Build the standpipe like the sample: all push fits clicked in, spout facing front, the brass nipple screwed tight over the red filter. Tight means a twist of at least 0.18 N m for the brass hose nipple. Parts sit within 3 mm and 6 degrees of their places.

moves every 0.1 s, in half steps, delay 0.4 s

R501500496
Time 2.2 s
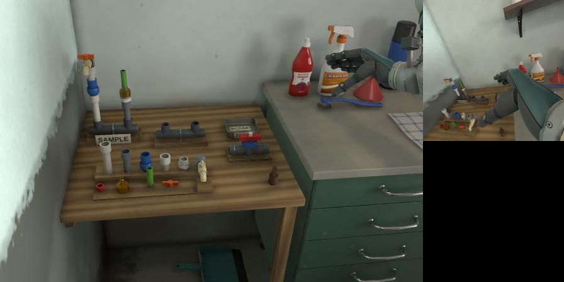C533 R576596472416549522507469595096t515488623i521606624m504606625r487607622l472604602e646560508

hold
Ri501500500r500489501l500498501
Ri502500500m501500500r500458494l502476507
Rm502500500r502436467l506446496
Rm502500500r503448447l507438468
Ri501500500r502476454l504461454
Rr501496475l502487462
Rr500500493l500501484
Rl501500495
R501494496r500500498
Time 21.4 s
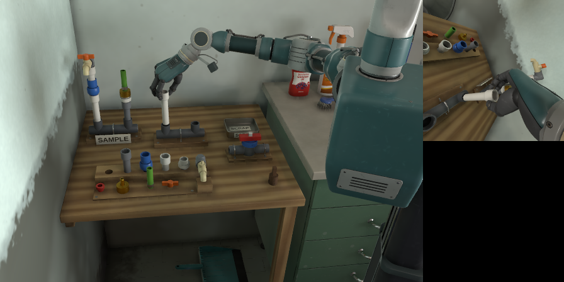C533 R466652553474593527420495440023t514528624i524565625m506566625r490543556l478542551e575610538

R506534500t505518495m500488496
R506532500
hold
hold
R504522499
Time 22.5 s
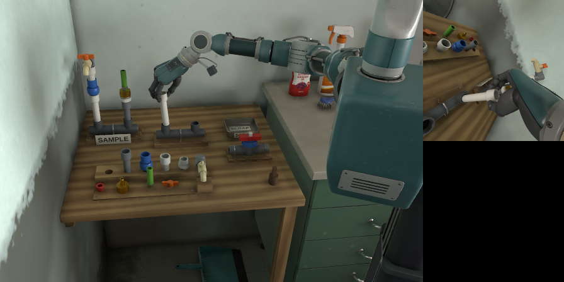C533 R465653553473592527420494441023t511529623i524566625m506567626r490543556l478542551e575611538

Rt502520494
hold
Rt501518495m500491497
hold
hold
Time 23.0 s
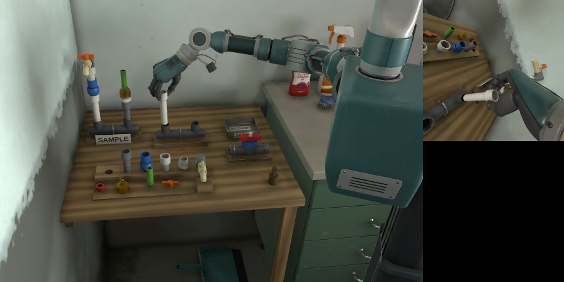C533 R464651553474593527420495440023t514528624i524565625m506566626r490543556l478542551e574610538

R507500498497500503500t501516496i499493498m500492497
R513502500494500504500
R513502500495500503500t501515496
Rt501514496i499494498m500493497
hold
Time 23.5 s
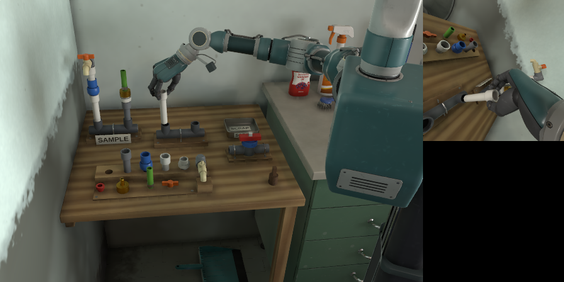C533 R464651553474593527420495440023t512528624i524565625m506566626r490543556l478542551e574610538

Rt501513497i499495499m500493498
Rt502514496i499494499
R503498497499500502500t502516495m500492497
R505500497t502515496i499493498
R505502497499500502500t501513496i499494498m500492497
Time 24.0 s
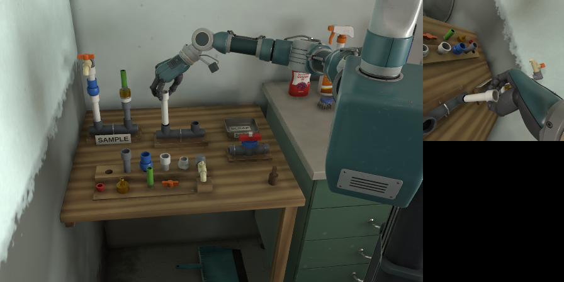C533 R466651553473593524420492440023t511528624i524565625m506567625r490543556l478542551e576610538

R503504497
R501508496e497496501
R501510496t502515496i498494498e496498501
R503512499t503518495i498493498m500490497
R501520496t504519495i498492498
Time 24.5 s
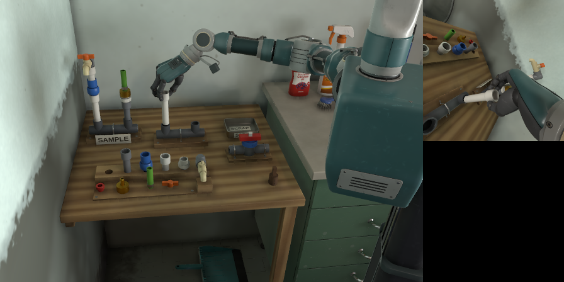C533 R466652553472593524420491441023t511528624i524565625m506567626r490543556l478542551e577611538

R503526499
R503534499m500489496
R504536499t505517495i499491498
Rt508517496
hold
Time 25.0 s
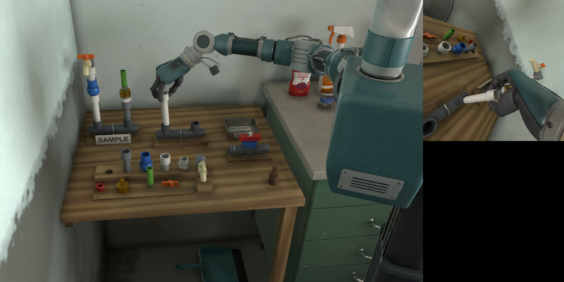C533 R466653552470593524420490441022t509529623i524565625m506568626r490543556l478542551e577610539

hold
R508522503
R508514503
R504508499
R501504496
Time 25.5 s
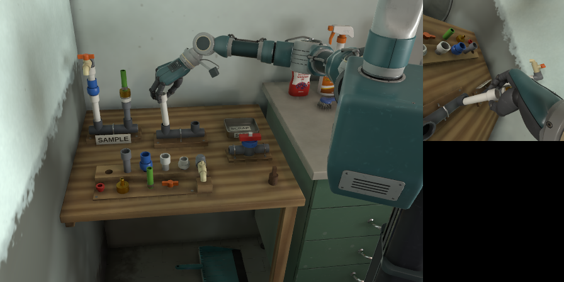C533 R465654552469592524420489441022t508531623i524566625m506569626r490543556l478542551e576611538

R500502494
R498502493t506516495m500489496
R500502494t505515496i498492498m500490497
R502502494t505514496i498493498
hold
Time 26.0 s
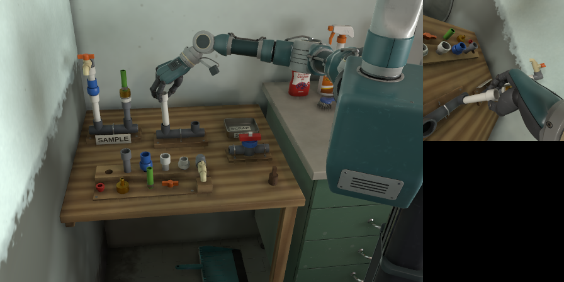C533 R465653553471593524420490441022t510530623i525566625m506568626r490543556l478542551e576611538

Rt504513497m500491497
Ri499494498
R501502496
R501502496497500501500
R499502496497500503500t504515496
R499502496497500503500
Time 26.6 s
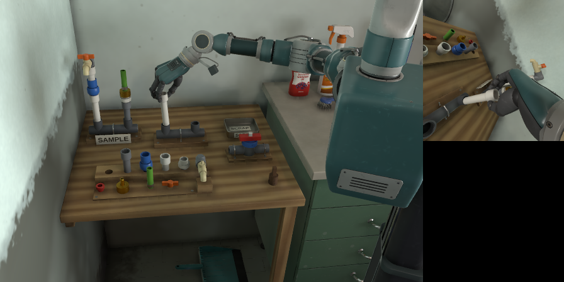C533 R465653552472593524420491441023t510529623i524566625m506568626r490543556l478542551e576611538

R501502496497500503500
R503502497496500505500i498493499m499490497
R506500500496500505500t504516496
R508502501496500505500
R506502500496500505500t503514496i499494498m500491497
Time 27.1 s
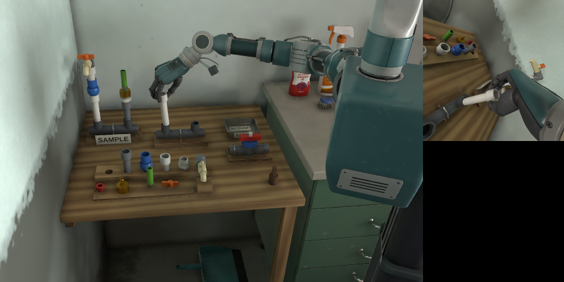C533 R465653552470593523420489441023t510529623i524565625m507568626r490543556l478542551e576611538

R506504500t503512497m500492497
R504502499499500504500t503510497i499495498m500493497
Rt503509498i499496499
Rt503510498
Rt503515496i499494498m500492497
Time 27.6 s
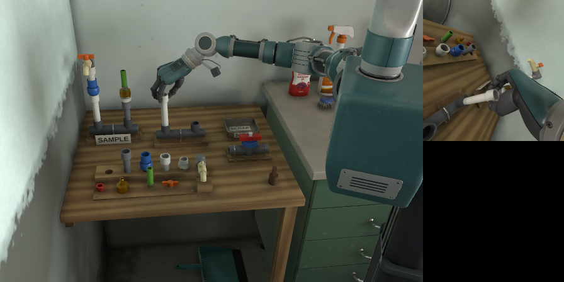C533 R466654552467592520421484441023t510529624i524566626m506568626r490543556l478542551e578612538

Rt503517495i499493498m500491497
hold
R501504496498500499500
R501512498
R501518498
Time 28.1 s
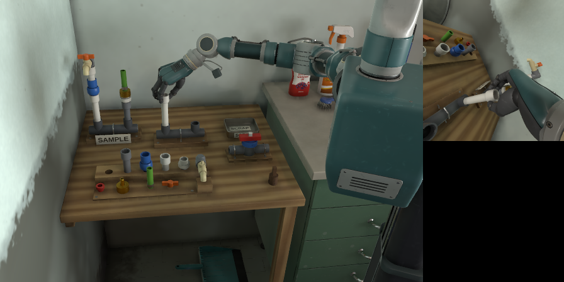C533 R466654553466592519421483441023t510528624i524565625m506568626r490543556l478542551e579612538

R501516498
R501508496
hold
Rt503515496i499494499
hold
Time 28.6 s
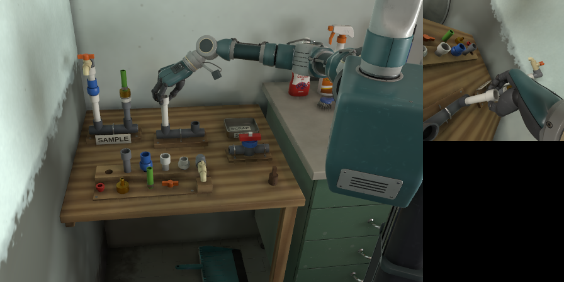C533 R466656553466592518421483441023t510529623i525565625m506568626r490543556l478542551e579613538

hold
R501502498t502508498i499497499m500495498
Rt501500500i500500499m500499500
R501500496t500499500i500501500m500501500
R503494497499500497500t500499500i500502500m500502500
R501484498496498492500t500498500i500503500m500502500
R497474501492498485500m500502500
R497468501491498482500
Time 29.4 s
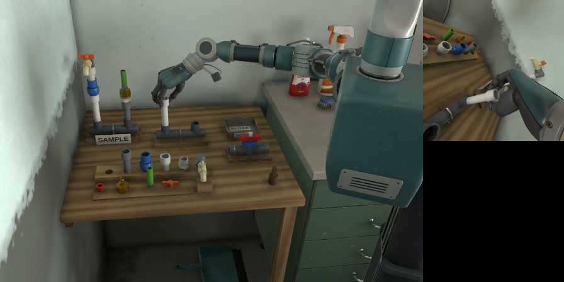C533 R466658553466592518421482441024t509528623i525566625m506569626r490543556l478542551e578614538

R497468501490500480500t506502501i499497500m500495499r500497510l501497509
R499472502490500480500t506508501i499491500m500489499
R497478501490498480500t505511501i499488500m500486499
R497488501490498480500t502504499i499498499m500497499r500500502l500500502
R498496499490498480500t502515495i498493498m500493497r500501498l500501498
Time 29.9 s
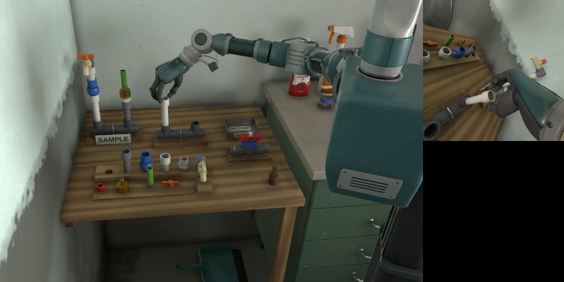C533 R466654553475596513420487441029t509526623i525569625m506571626r490543556l478542551e574612538

R498500499490498480500t500502500i500498500m500497500r500501500l500501500
R499500497491498482500t501508498i500495499m500494499r500500499l500500499
Rt502515494i499491497m499492497r500500498l501500498
R501502496497500495500t500497502i500500501m500501501r500500501l500500501
R503504499t500502500i500499500m500498500r500500501l501500500
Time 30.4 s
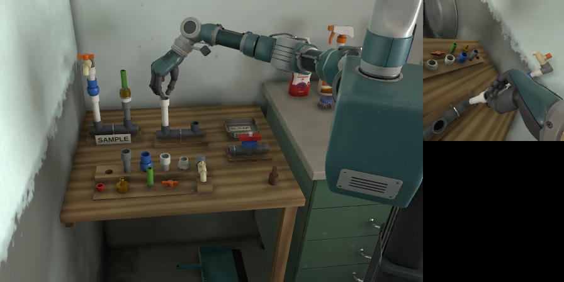C533 R466651554492600503419496441004t516539622i523558624m506559624r490540565l478539559e562609535

R503508499t499492503i501502501m501504502r500500502l500500502
R501514496502500501500
R501520496m500503501
R503528497i500502501
R505538497t500496502i500504502m500503502
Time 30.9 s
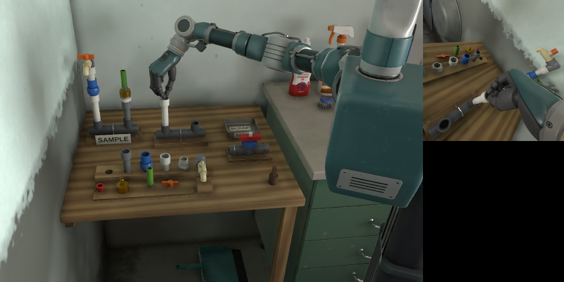C533 R466652554500600499420499440000t516542623i523555624m506554624r490540565l479539559e555607533

R505540497t499495502m500505504
R504542499i502508503m501508506
R508542501t499494501i502509503m501509506
R508540501t499494501i502511504m501511507
R508526501t498493501i503513504m501513508
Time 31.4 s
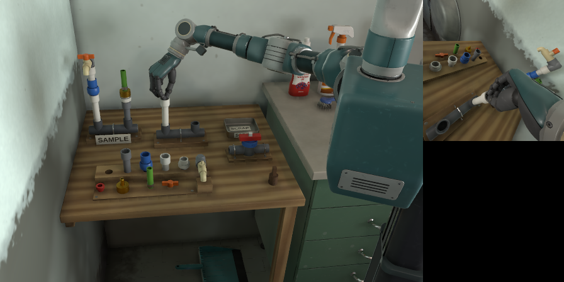C533 R465654553497600500420498441000t516540624i522551623m506552621r490540566l479539560e555608533

R508508501t498490501i503517504m501517508e505494504
R508488501t498485502i503522504m501522509
R507474498t498483502i502522503m501523508
R504476493t498486502i502517502m501519505
Rt500501500i499498499m500505500
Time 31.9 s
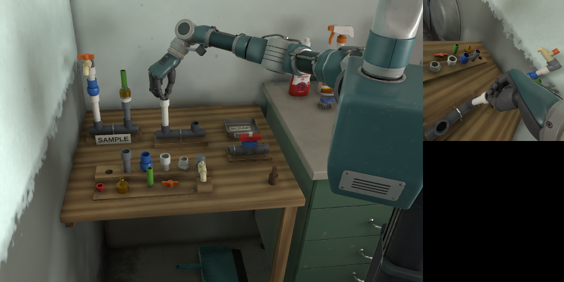C533 R465654553497600500420498440000t516540623i523552624m506552621r490540566l479539560e554609532

Rt501506499i499490498m499491496
R503496497i499489498m499488496
Rm500490497
R499490496t500499500i500499500m500497499
R499474491501500503500
